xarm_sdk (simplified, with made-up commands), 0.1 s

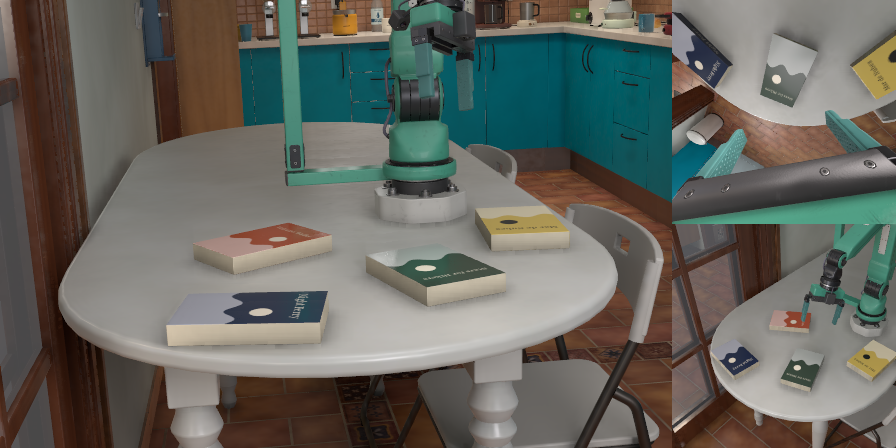R 394 -29 263, 32 -2 -95, -73 63 -26, 110. Camera 1761 -321 420, -97 9 -24, 10 99 -4
arm.set_servo_cartesian([393.7, -29.5, 263.4, -164.4, 10.5, -127.5])
arm.set_gripper_position(850)

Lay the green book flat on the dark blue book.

arm.set_servo_cartesian([405.5, -38.6, 206.7, -167.4, 3.5, -111.8])
